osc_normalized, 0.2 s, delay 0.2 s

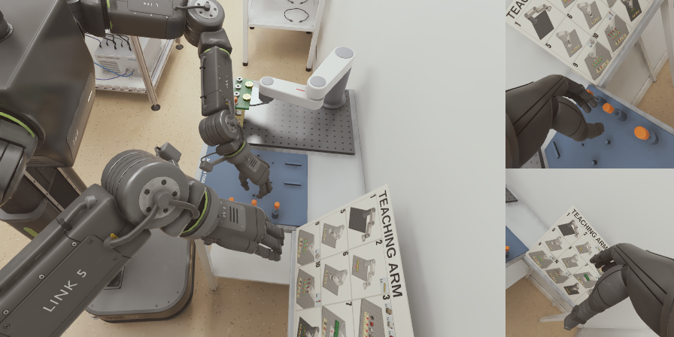R 443 -302 354, 0 0 -100, 100 0 0, 81, tips 13 -10 103, 18 89 104, 3 90 105, -11 90 102, -24 88 86. L 480 -67 100, 0 1 -100, -87 49 1, 24, tips 13 -21 105, 20 -58 105, 6 -58 106, -8 -34 56, -18 -33 50. Base. Camera 439 -487 807, 5 57 -82, 100 -5 2

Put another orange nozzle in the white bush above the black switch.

[0.000, 0.000, 0.000, 0.000, 0.000, 0.000, -1.00, 0.000, 0.000, 0.000, 0.000, 0.000, 0.000, 0.000, 0.000, 0.000, 0.000, 0.000, 0.000, 0.000, 0.000, 0.000, -0.001, -0.005, -0.001, 0.000, 0.000, 0.000, 0.40, 0.000, 0.000, 0.000, 0.000, 0.000, 0.000, 0.000, 0.000, 0.000, 0.000, 0.000, 0.000, 0.000, 0.000, 0.000, 0.000, 0.000, 0.000]
